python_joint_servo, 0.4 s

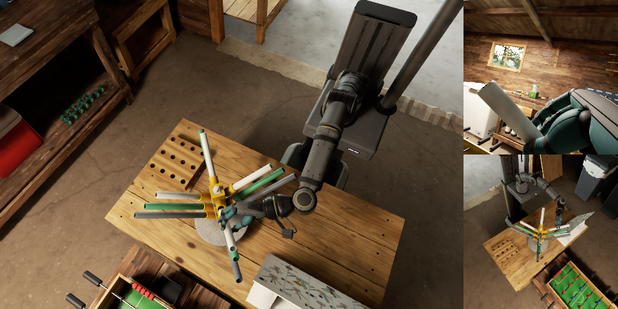R joints 2 53 9 52 89 -58 -45, 738 -131 1126, 68 -35 -65, 4 -86 51, 15, tips 10 23 107, 19 50 105, 2 53 107. Torso joints 576. Base. Camera 920 11 1918, -42 -27 -87, -49 87 -3
arm.servo_j([0.035, 0.917, 0.151, 0.905, 1.552, -1.008, -0.794])
arm.gripper.move(0.015)
arm.move_thumb(0.010, 0.023, 0.107)
arm.move_index(0.019, 0.050, 0.105)
arm.move_middle(0.002, 0.053, 0.107)
torso.move(0.576)
base.move(0.000, 0.000, 0.000)

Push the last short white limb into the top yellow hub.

arm.servo_j([0.043, 0.898, 0.145, 0.952, 1.541, -0.997, -0.746])
arm.gripper.move(0.001)
arm.move_thumb(0.012, 0.049, 0.099)
arm.move_index(0.017, 0.036, 0.099)
arm.move_middle(0.003, 0.043, 0.104)
